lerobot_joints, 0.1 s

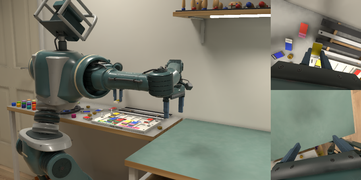R joints 105 84 -99 118 -86 94 -64, 361 -383 163, 1 -1 -100, -99 -14 0, 110. L joints 78 40 -78 83 80 -93 64, 531 225 91, 0 0 -100, 37 -93 0, 29. Torso joints 360. Base. Camera -618 -1192 514, 66 72 -19, 74 -68 1
{"right_j1.pos": 104.6, "right_j2.pos": 83.7, "right_j3.pos": -98.6, "right_j4.pos": 118.2, "right_j5.pos": -86.2, "right_j6.pos": 94.4, "right_j7.pos": -63.6, "right_grip.pos": 100, "left_j1.pos": 78.0, "left_j2.pos": 39.8, "left_j3.pos": -78.2, "left_j4.pos": 83.5, "left_j5.pos": 80.2, "left_j6.pos": -92.9, "left_j7.pos": 63.9, "left_grip.pos": 26, "t1.pos": 360.3, "forward.pos": 0.0, "left.pos": 0.0, "turn_left.pos": 0.0}

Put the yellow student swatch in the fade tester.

{"right_j1.pos": 104.6, "right_j2.pos": 83.7, "right_j3.pos": -98.6, "right_j4.pos": 118.2, "right_j5.pos": -86.2, "right_j6.pos": 94.4, "right_j7.pos": -63.7, "right_grip.pos": 100, "left_j1.pos": 78.5, "left_j2.pos": 33.8, "left_j3.pos": -79.7, "left_j4.pos": 85.6, "left_j5.pos": 80.0, "left_j6.pos": -93.1, "left_j7.pos": 71.1, "left_grip.pos": 19, "t1.pos": 360.1, "forward.pos": -0.1, "left.pos": 0.1, "turn_left.pos": 0.0}
